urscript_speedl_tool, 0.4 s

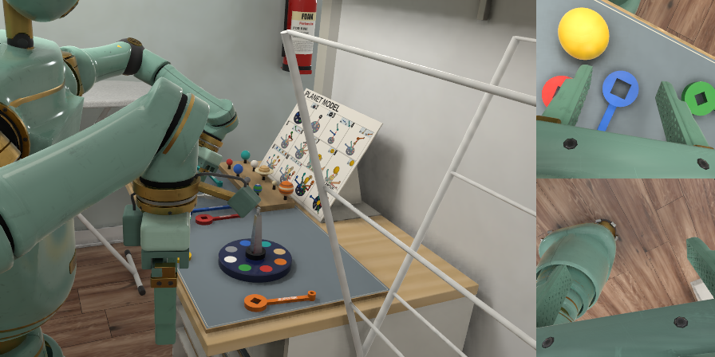R -91 356 515, 0 100 0, 15 0 -99, 110. L -177 526 1240, -40 86 -31, -61 0 79, 62. Base. Camera 601, 2 36 93, 100 -7 0

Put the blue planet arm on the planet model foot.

speedl(in_tool([0.000, 0.000, 0.000, 0.00, 0.00, 0.00]), a=5) # right
rq_move(0) # right
speedl(in_tool([-0.013, 0.000, 0.023, 0.00, 0.00, 0.00]), a=5) # left
rq_move(111) # left
set_base([0.000, 0.000, 0.000])
